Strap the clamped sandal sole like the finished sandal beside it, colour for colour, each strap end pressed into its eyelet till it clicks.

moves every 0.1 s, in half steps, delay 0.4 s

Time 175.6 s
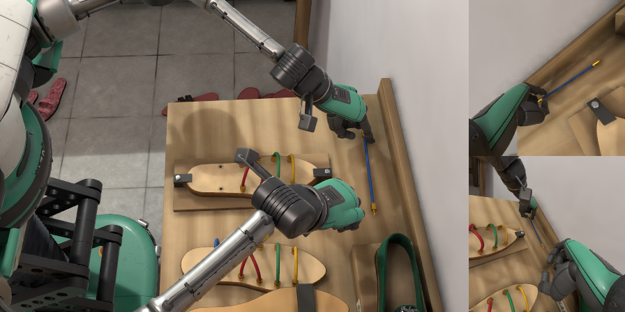C557 R528705349500600500580500560008t518531606i518563608m506543574r490540566l478539559e443661282 L542730410500600500400500497000t518434611i521394624m506456575r490460566l479461560e454675466

L486500500
hold
hold
L498500500
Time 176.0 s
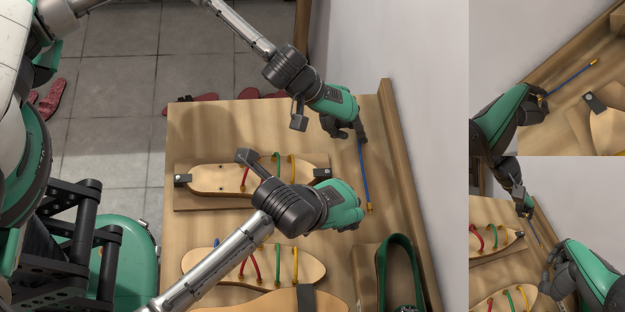C557 R528705349500600500580500560008t518531606i518563608m506543574r490540566l478539559e443661282 L539730409500600500400500497000t518434611i521394624m506456575r490460566l479461560e453674469

hold
hold
L502488500t498526510i494503501
L504478500t498546507i494509501
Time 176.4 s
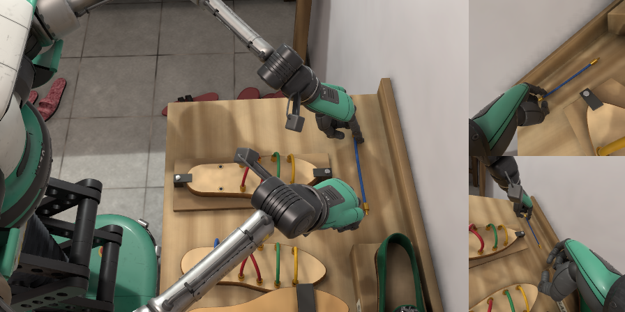C557 R528705349500600500580500560008t518531606i518563608m506543574r490540566l478539559e443661282 L538730409500600500400500497000t518434611i521394624m506456575r490460566l479461560e453674469

L504470500t498545496i495511501
L504474500t499529489i498512499
L502482500t500510490i499512492
L500492500t501496495i500512486
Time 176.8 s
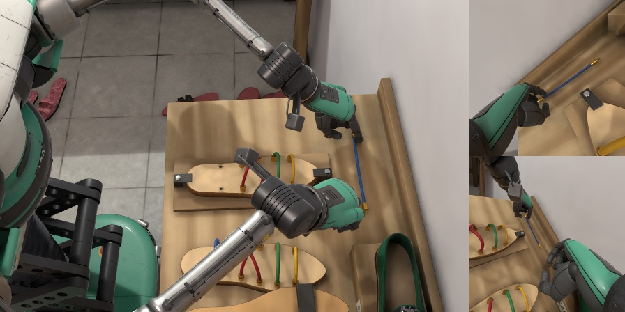C557 R528705349500600500580500560008t518531606i518563608m506543574r490540566l478539559e443661282 L538728409500600500400500497013t517456618i517399625m506456574r490460566l479461560e453674469

Lt501493498i501511484
L500498500i502510490
Lt501496500i502510496
Lt500495500i501510499
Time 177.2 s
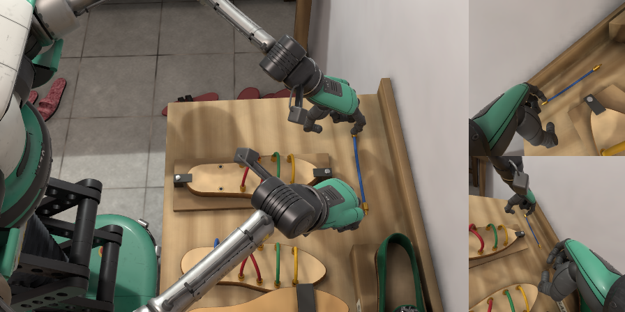C557 R528705349500600500580500560008t518531606i518563608m506543574r490540566l478539559e443661282 L539724409500600500400500497029t516481607i515417618m506456574r490460566l479461560e453673469

Lt500496500i500505500
Lt499507500i500502500
Lt500499498i501508497m500500499r500500499l500500499
Lt500502500i500502500m500500501r499500500l501500500
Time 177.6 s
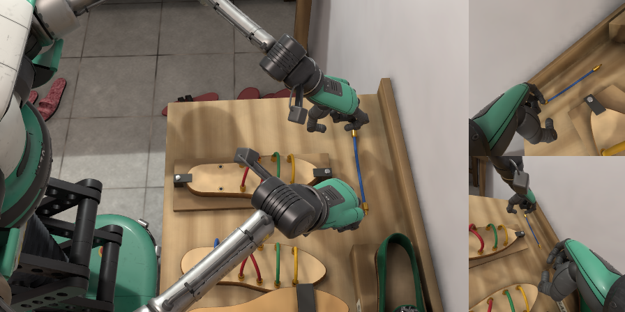C557 R528705349500600500580500560008t518531606i518563608m506543574r490540566l478539559e443661282 L539724409500600500400500497016t517474607i517430608m506456574r490460566l479461560e453673469

Lt500497500m500500501
L502500502t501498500i500499501m500500501r500500501
L510500504t501491497i502509496m500500498r500500499l500500499
L522500508500502500500t500499500i500500501m500500499r501500500l499500500
